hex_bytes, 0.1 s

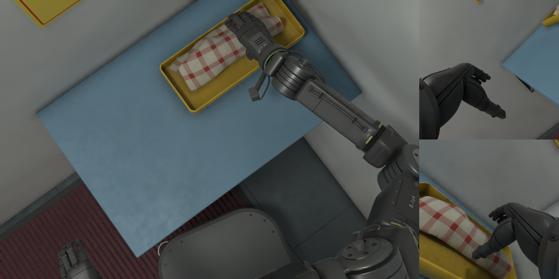R 60 1212 380, -22 93 31, -54 -38 75, 80, tips 13 -7 104, 18 86 105, 3 86 105, -11 86 102, -23 85 87. L -272 1205 -107, -26 89 38, 43 46 -78, 74, tips 13 5 105, 17 -80 107, 3 -83 105, -11 -83 102, -23 -82 89. Base. Camera 1296, -1 99 12, 100 1 0

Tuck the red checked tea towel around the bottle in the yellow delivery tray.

8008008007F88057FD000800800800800800800800800800800800800800800800800800800800800800145800800800800800800800800800800800800800800800800800800
